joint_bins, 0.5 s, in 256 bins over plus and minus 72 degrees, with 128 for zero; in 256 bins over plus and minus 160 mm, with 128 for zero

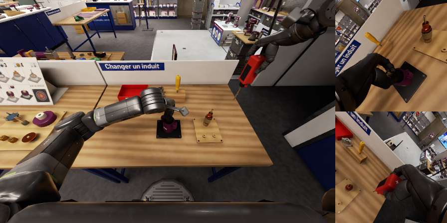R joints 95 65 -63 99 -97 86 -159, 485 -337 347, 0 0 -100, 98 22 0, 36, tips 18 20 124, 23 71 125, 6 71 125, -10 43 56, -22 41 51. L joints 61 22 -67 118 36 -93 58, 414 -8 128, 0 0 -100, -93 37 0, 14, tips 16 -30 124, 23 -58 125, 6 -59 125, -9 -40 58, -21 -40 52. Torso joints 366. Base. Head 0 50. Camera 72 -2 573, 64 0 -77, 0 -100 0

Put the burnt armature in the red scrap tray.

128 128 128 128 128 128 128 56 126 128 128 128 128 128 128 128 128 128 128 128 128 128 128 143 125 144 124 147 115 121 1 128 125 127 128 130 127 128 129 127 127 127 127 128 127 128 128 128 128 128 128 128
